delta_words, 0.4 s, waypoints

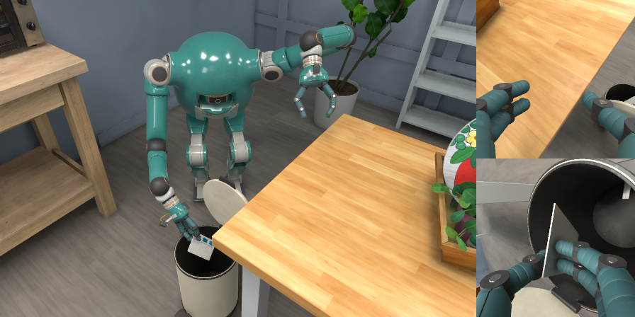R -151 1063 845, 56 70 -44, -55 71 43, 3, tips 0 -12 145, 12 8 146, -12 9 145. L 248 584 951, 5 69 -72, -99 14 6, 59, tips 0 39 145, 12 -37 147, -12 -37 147. Camera 1468, 0 63 78, 100 -1 0

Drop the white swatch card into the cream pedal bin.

R up 16 tipaway 0 open 57t500470500i500531501m500531501 L up 1 near 1 tipaway 0t500500500i500500500
